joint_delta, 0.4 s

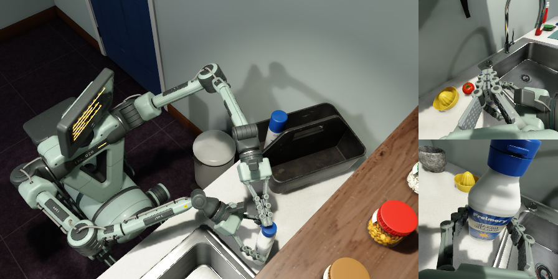R joints 101 -2 -84 63 48 -56 56, 775 199 94, 83 33 -44, 37 -93 0, 78. L joints 132 47 -113 80 -65 38 0, 751 199 232, 79 -45 -40, -50 -87 -1, 0. Torso joints 223. Camera 924 -178 1129, -43 40 -81, 68 73 0

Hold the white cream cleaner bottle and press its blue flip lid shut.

R503501501505499496503528 L519489518469522574486500 T499
